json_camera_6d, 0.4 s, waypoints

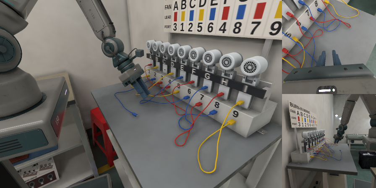R 19 0 591, 57 81 16, -41 45 -80, 22. Camera 1173, -7 -88 -46
{"arm": {"position": [0.019, 0.000, 0.591], "rotation": [0.714, -0.387, -0.584, -0.408, 0.447, -0.796], "gripper": 0.022}}

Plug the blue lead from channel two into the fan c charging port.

{"arm": {"position": [-0.030, 0.030, 0.601], "rotation": [0.547, -0.267, -0.793, -0.705, 0.365, -0.609], "gripper": 0.022}}
